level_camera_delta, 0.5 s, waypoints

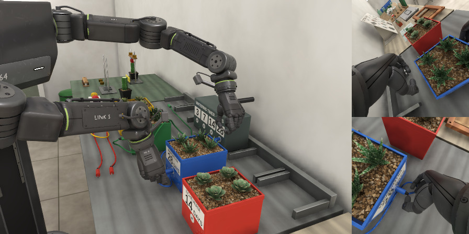R -37 436 643, 14 79 60, 34 53 -78, 12, tips 15 22 90, 15 56 91, 5 37 65, -8 34 55, -18 33 49. L 142 343 719, -12 99 6, -38 -10 92, 10, tips 14 -22 90, 15 -53 90, 5 -37 62, -8 -34 55, -18 -33 50. Base. Camera 1300, 0 38 92, 100 -1 0

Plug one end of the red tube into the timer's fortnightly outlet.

R496476484500500499499t500501500i500499500m500500498r500500500l500500500 L440470510492460507498t500500501i499497502m500500499r500500500l500500500 B500500501
